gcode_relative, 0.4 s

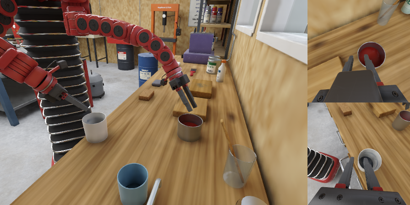R 595 90 131, -16 62 -77, 97 25 0, 28. L 747 502 109, 56 26 -79, 41 -91 0, 32. Camera 1225 73 442, -79 41 -45, 45 89 2

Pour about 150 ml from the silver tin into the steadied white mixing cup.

T1 G91 G1 X0.6 Y-0.4 Z0.0
T2 G91 G1 X20.4 Y8.2 Z-42.8 A-0.3 B-0.2 C-0.5 S32.0
